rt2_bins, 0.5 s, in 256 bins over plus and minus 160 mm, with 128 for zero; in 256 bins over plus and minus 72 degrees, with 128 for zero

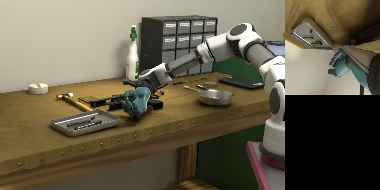R 772 -321 97, 25 88 41, -4 43 -90, 12, tips 15 33 124, 21 60 125, 4 60 125, -13 61 122. Camera 594 1193 501, 8 -97 -25, -100 -9 3

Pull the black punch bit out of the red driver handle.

0 128 128 124 128 128 127 225 128 128 128 128 128 128 128 128 128 128 128 128
